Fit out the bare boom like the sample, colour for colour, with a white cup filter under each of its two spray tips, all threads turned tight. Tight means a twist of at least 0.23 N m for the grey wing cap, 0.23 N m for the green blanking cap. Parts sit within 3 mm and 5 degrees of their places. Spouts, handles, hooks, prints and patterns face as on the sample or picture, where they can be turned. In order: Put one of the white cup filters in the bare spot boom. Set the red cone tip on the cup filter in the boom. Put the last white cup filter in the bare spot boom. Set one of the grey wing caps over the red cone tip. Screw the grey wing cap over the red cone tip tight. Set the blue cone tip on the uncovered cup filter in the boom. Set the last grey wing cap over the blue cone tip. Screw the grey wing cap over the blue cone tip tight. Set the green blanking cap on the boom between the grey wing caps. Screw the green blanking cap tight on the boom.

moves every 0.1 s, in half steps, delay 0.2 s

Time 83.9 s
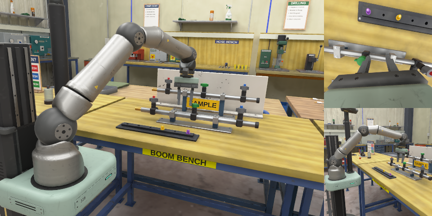C516 R530572523497599486401498511044e472499465

R498476496
R497452497501498499540
R482436481500498500540
R465428464500500500540
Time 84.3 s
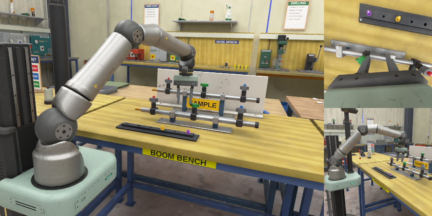C516 R529569522499599487401500510048e471497463

R455434455500500500525
R454448452
R463464463
R478478477
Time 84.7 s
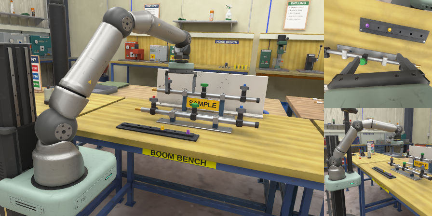C516 R521554514499599487400500510110e463488456

R490492490
hold
R500500500
hold
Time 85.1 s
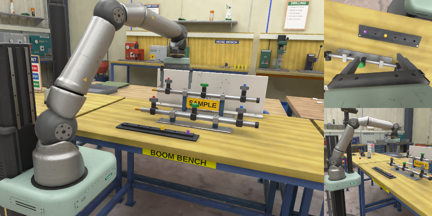C516 R517550510499599487400500510110e458483450

hold
hold
hold
hold
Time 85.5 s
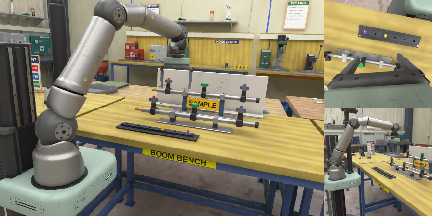C516 R517550510499599487400500510110e458483450

hold
hold
hold
hold
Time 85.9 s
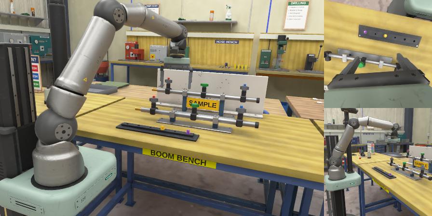C516 R517550510499599487400500510110e458483450

done
